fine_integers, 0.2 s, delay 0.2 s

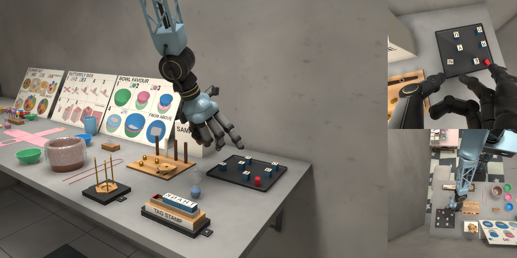R 737 -183 117, 42 -9 -90, -10 -99 5, 28, tips 0 -27 176, 30 91 178, 0 25 179, -30 -25 119. Base. Camera 88 -767 423, 67 69 -29, 71 -70 -1
73743,-18324,11687,29959,-1400,6667,2849,0,-2703,17581,3034,9058,17826,0,2476,17861,-3034,-2527,11889,0,0,0

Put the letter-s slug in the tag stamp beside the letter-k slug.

76150,-17963,9101,30117,-448,6860,2844,0,-2755,17570,3034,9058,17828,0,2534,17867,-3034,-2489,11869,-4,-2,0
